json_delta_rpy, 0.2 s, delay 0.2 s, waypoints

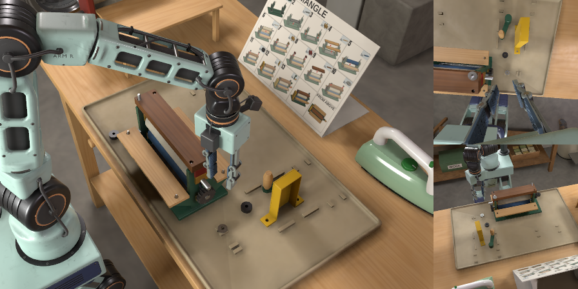R 392 -126 227, 0 0 -100, 33 -94 0, 40. Base. Camera -9 -695 1112, 37 55 -75, 83 -56 0

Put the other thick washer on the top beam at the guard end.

{"arm": {"position": {"x": -1.1, "y": -7.4, "z": -37.1}, "rotation": {"roll": -0.1, "pitch": 0.1, "yaw": 16.7}}, "base": {"forward": 0.1, "left": -0.3, "turn_left": 0.0}}
